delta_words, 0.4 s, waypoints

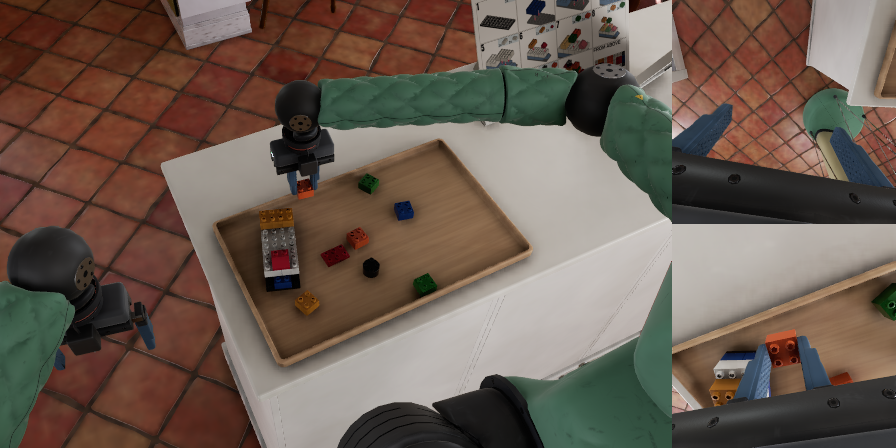R -55 959 817, -1 100 0, 95 1 32, 30. L -309 803 387, 0 100 0, 97 0 26, 110. Base. Camera 1033, 1 80 60, 100 -1 0

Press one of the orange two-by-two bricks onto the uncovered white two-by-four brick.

R left 14 up 36 near 60 cw 4 close 10 L right 0 tipaway 0 B500500500
